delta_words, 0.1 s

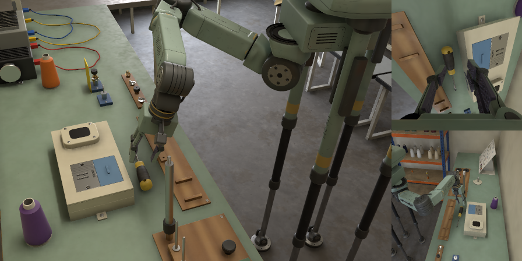R -107 716 818, -32 95 5, -94 -31 -15, 46. Base. Camera 1626, 2 61 79, 100 -4 0

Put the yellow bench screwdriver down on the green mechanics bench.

R left 2 up 25 near 3 tipnear 17 cw 6 tipleft 8 B500500500
